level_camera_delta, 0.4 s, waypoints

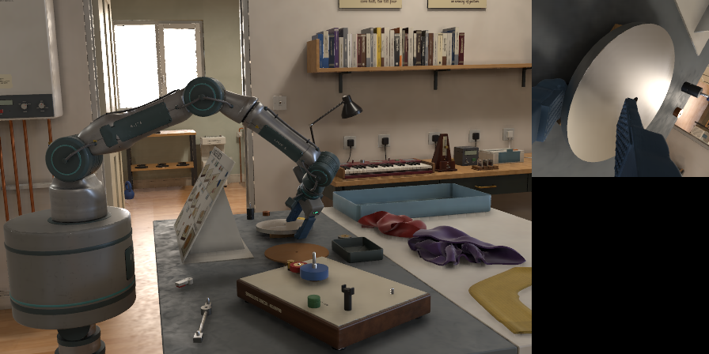R 71 408 1642, -32 72 62, -34 -70 63, 50. Base. Camera 460, 0 16 99, 100 3 0

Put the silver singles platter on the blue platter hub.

R500483498515500507499 B500500500
